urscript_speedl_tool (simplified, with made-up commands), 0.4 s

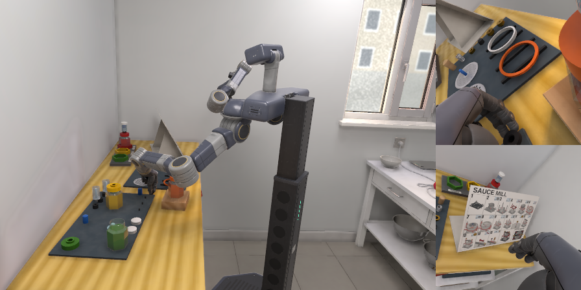R 49 337 1907, 0 100 0, -86 0 52, 96, tips 15 -12 123, 21 106 124, 4 106 125, -13 107 122, -28 104 102. L -278 702 1453, 0 100 0, -10 0 -100, 15, tips 15 -31 123, 24 -61 125, 6 -62 124, -10 -40 62, -21 -39 56. Base. Camera 739, 2 30 95, 100 -6 0

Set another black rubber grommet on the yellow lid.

right: speedl(in_tool([0.000, 0.000, 0.000, 0.00, 0.00, 0.00]), a=5)
right: rq_move(0)
right: set_thumb([0.000, 0.000, 0.000])
right: set_index([0.000, 0.000, 0.000])
right: set_middle([0.000, 0.000, 0.000])
right: set_ring([0.000, 0.000, 0.000])
right: set_little([0.000, 0.000, 0.000])
left: speedl(in_tool([-0.103, 0.105, -0.109, -0.02, 0.01, -0.55]), a=5)
left: rq_move(255)
left: set_thumb([0.000, 0.000, 0.000])
left: set_index([0.000, 0.000, 0.000])
left: set_middle([0.000, 0.000, 0.000])
left: set_ring([0.000, -0.002, -0.006])
left: set_little([-0.002, 0.000, -0.003])
set_base([0.000, 0.000, 0.000])
